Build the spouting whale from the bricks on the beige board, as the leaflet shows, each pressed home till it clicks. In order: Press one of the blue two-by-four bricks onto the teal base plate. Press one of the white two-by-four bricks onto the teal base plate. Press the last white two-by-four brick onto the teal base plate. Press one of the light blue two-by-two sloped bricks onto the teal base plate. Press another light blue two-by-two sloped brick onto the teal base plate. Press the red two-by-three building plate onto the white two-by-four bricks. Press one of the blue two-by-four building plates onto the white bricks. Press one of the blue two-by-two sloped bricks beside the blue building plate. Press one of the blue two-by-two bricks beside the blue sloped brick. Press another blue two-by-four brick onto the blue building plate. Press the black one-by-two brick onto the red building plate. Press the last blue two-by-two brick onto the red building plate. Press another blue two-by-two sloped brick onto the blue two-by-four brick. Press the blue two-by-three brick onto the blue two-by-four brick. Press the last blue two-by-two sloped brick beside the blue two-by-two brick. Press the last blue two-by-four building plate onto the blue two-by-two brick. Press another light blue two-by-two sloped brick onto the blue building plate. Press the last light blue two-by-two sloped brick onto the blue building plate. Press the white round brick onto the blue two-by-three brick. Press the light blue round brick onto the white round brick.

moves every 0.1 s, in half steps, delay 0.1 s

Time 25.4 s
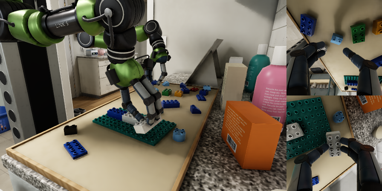C517 R503537344544589485572455448025t500479644i512521646m488521646e412482378 L514539449482598495564508423043t500530645i512470647m488471646e429490489

R511500536456374523500
R513500536463374534500
R513502536470374543500
R515506537478378550500
R517510538486386552500
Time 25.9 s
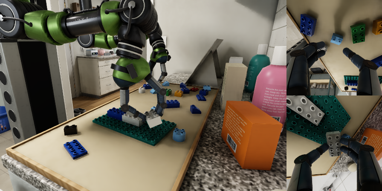C517 R506538351535594497588468535025t500479644i512521646m488521646e419478381 L514539449482598495564508423043t500530645i512470647m488471646e429490489

R515516535494402549500
R511522529500422542500
R506528519501448528500
R500530511501472515500
R497522503
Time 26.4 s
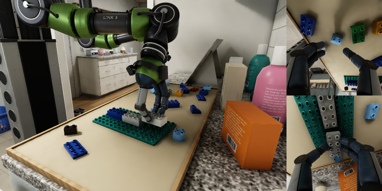C517 R508542357505600506559492581025t500479644i512521646m488521646e431471383 L514539449482598495564508423043t500530645i512470647m488471646e429490489

hold
hold
R497500501
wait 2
R493500502
R489502502497502501500
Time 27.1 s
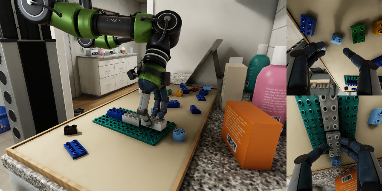C517 R508545358503600506556493582025t500479644i512521646m488521646e432471383 L514539449482598495564508423043t500530645i512470647m488471646e429490489

R488502504
R490502503
hold
hold
R497502501
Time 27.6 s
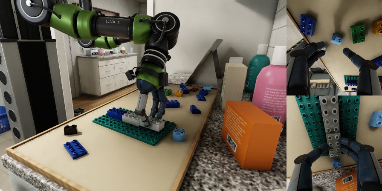C517 R506545358503600505557494582025t500479644i512521646m488521646e431471383 L514539449482598495564508423043t500530645i512470647m488471646e429490489

R498504499t500519493i500481493m500481493
R498508499505500498500
R498512499508500496500
R496518499510500497500
R498524499509500499500
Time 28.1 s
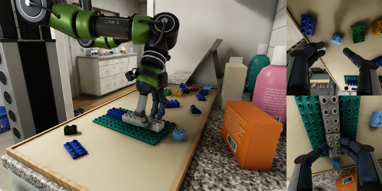C517 R506546358504600508557491582025t500478644i512521646m488521646e431471383 L513538449482598495564508423043t500530645i512470647m488471646e429490489

R498524499501500504500
R499524502492500510500
R499520502490500509500t500521492i500483495m500483495
R497518501
hold
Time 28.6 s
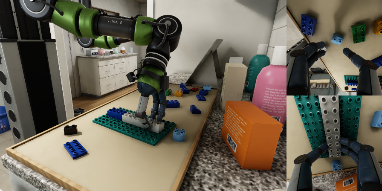C517 R506547358500600505557496582025t500478644i512521646m488521645e434469383 L513538450482598495564508423043t500530645i512470647m488471646e430490489

R496518501499500502500
hold
hold
R497510501t500511497i500491498m500491498 L501508496502498501500
R497502501500500500500t500501500i500499500m500499500 L503518492
R498500499t500499500i500501500m500501500 L503536492
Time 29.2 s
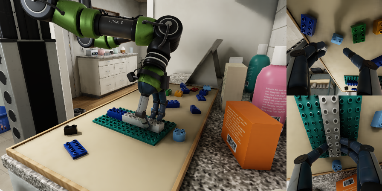C517 R506547358500600504557496582026t500478644i512521646m488521646e434469383 L514539449482598495564508424043t500530645i512470647m488471646e430490489

R498498499t500498500i500503500m500503500 L501546496500498500500
Rt500497500i500504500m500504500 L498544499
R496490501t500495500i500506500m500506500 L496534501t500497501i500505500m500504500
R495476502t500494501 L495522502t500489501i500512500m500511500
R490462499t500496501i500504501m500504501 L496514501500500500500t500495499i500505499m500504499
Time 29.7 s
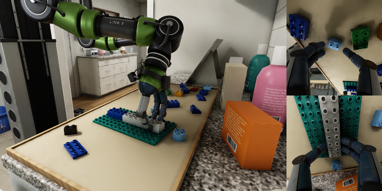C517 R507547358500600504557496582037t500472644i512527646m488527646e433470383 L514547448482598496565509424039t500529646i512472647m488473647e430490489

R474452484500498500500 Lt500498500i500503500m500502500
R449448470500496500500 L498502499t500498499i500502499m500501500
R424452452498490499500 Lt500488497i500509498m500508498
R404460441498484499500 Lt500480492i500516495m500515495
R399470437496480499500 Lt500478490i500519493m500517494
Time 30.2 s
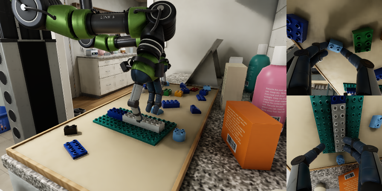C517 R499537353500600504555497584043t500469645i512530647m488530647e421477383 L514548448481598496565509424023t500520644i512478647m488481645e430490489

R403480438496480501500 Lt500481492i500521492m500511496
R413486446496482501500 Lt500484494i500525491
R420490449497482501500 L500498500i500528490m500502500
R413490446497482501500 L500490500i500527490m500501501
R403490438496484501500 L500482500t500486495i500526491m500499501
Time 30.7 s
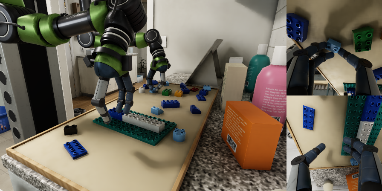C517 R481534342500600502543498590043t500469645i512530647m488530647e405485382 L514548448481598496565509424014t500516643i512475647m488494641e430490489

R397492436496488501500 L497472501t500487495i500521493m500498501
R402494440 L496470501t500488496i500520494m500497501
R423500454 L497476501t500490496i500519494
R447506469498500499500 Lt500491497i500521493
R472508484 Li500523492
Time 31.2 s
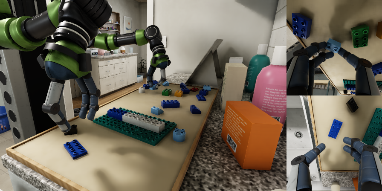C517 R463533330500600501537499593043t500469645i512530647m488530647e392488384 L514544448482598496565509424016t500516643i512475647m488492642e430490489

Lt500492498i500522493m500498501
Li500521493
R496500501 L497498501t500491497
Li500518494
Lt500491497i500517495m500499501
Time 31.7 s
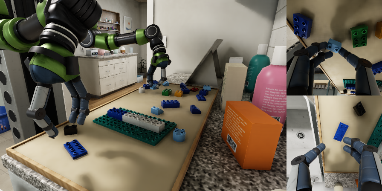C517 R461534328500600500537500593043t500469645i512530647m488530647e391488384 L514543448481598496565509424017t500518644i512476647m488490643e430490489

Lt500492498m500498501
L498498499t500493498
L496488492498508499500i500516495
L496476482495520496500t500493497i500514495m500498500
L490468463490544492500t500493498i500513496
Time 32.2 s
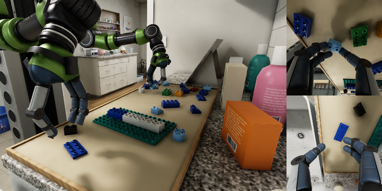C517 R461534328500600500537500593043t500469645i512530647m488530647e391488384 L514543448481598496563509423019t500519645i512477647m488489644e430490489

L486468444484566484500t500494498i500514496
L481474432481590476500t500491497i500515495m500501500
L480480425478606467500t500490497i500516495
L480486425476616460500t500488496i500518494m500503499
L479488427478620454500t500489496
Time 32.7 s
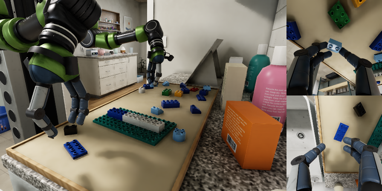C517 R461534328500600500537500593043t500469645i512530647m488530647e391488384 L512537436493599493516494401019t500519645i512477647m488488644e432490488

L480492431480622448500m500501500
L480494436483624445500t500490497i500517495
L481496438488624443500t500491497i500516495
L483496441493624440500m500499500
L484496442498622440500i500515495
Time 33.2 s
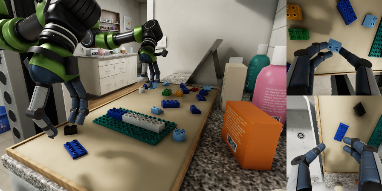C517 R461534328500600500537500593043t500469645i512530647m488530647e391488384 L509536422517596477433494426018t500519645i512477647m488490643e434490486

L484496442500622439500t500492497
L483496441505622438500t500492498i500516495m500499501
L483496441509624439500
L484496442513624439500t500491497i500517495m500501500
L484496442515622440500
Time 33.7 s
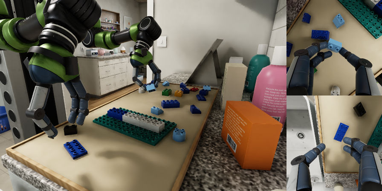C517 R461534328500600500537500593043t500469645i512530647m488530647e391488384 L507536410530586459406533501019t500519645i512477647m488488644e437489483

L485496440519622441500t500492497i500514496m500499500
L485496440520622441500i500513496
L486496438526622443500t500493498
L486494438527622446500i500515495
L485494435530624449500t500492498
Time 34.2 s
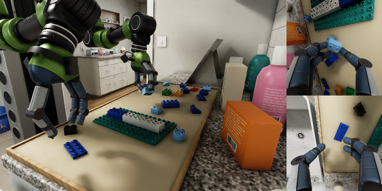C517 R461534328500600500537500593043t500469645i512530647m488530647e391488384 L504535397523582447458557570020t500519645i512477647m488488644e440488476

L485494435532624452500
L485494433534624457500
L486494431535624461500
L486494431533626465500
L487496430534626470500
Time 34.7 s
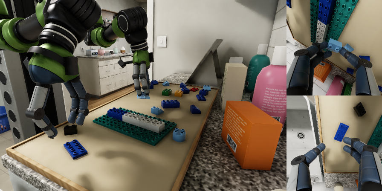C517 R461534328500600500537500593043t500469645i512530647m488530647e391488384 L501534383505589454545539581020t500520645i512478647m488487644e444486465

L485496427530628475500
L484496424529626478500
L483498420523626483500
L483500416519622488500
L483506416512610491500
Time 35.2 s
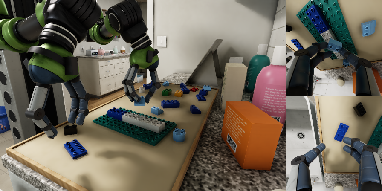C517 R461534328500600500537500593043t500469645i512530647m488530647e391488384 L498534368488597477597516519020t500520645i512478647m488487644e448481453

L483514420505594493500
L486530438499568496500
L491544459497544497500
L494548481496522499500
L496544494
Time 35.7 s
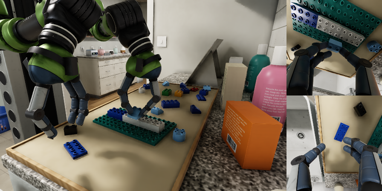C517 R461534328500600500537500593043t500469645i512530647m488530647e391488384 L496540355483598490593512466020t500520645i512478647m488487644e451475444

L497528501
hold
hold
hold
hold
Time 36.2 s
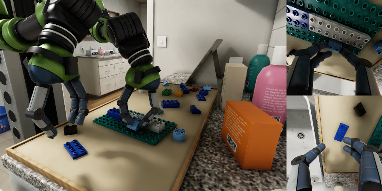C517 R461534328500600500537500593043t500469645i512530647m488530647e391488384 L496544354483598489592512464020t500520645i512478647m488487644e451475444

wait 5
L502500507498496499500
L504504512497494497500
L505504515497494497500
hold
L502502507498498499500
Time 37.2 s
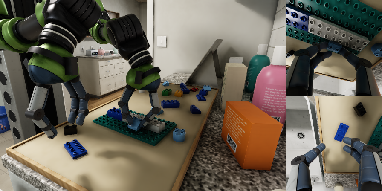C517 R461534328500600500537500593043t500469645i512530647m488530647e391488384 L496545355485598487594510466020t500520645i512478647m488487644e450476445

hold
L499504504
L499504504
L499508504
L499510502
